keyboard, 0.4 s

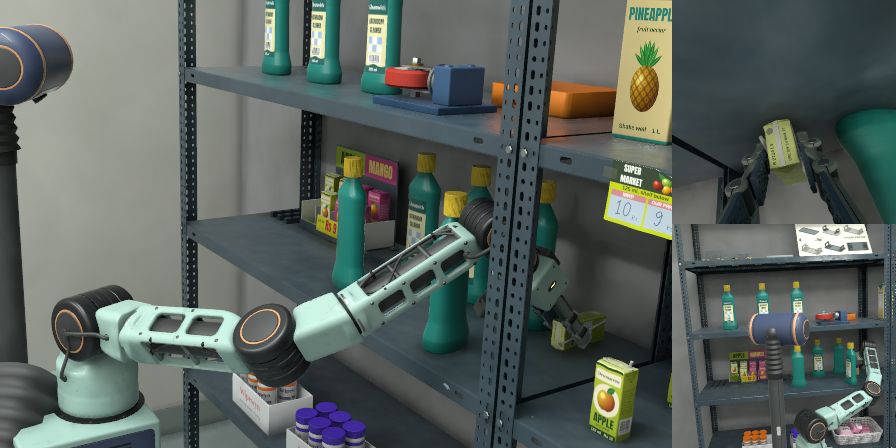R 395 503 1283, 59 71 38, -55 1 84, 32. Base. Camera 532, 1 25 97, 100 -3 0

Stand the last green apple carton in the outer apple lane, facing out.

> a51 r29 s40 k7 q4 l3 x2
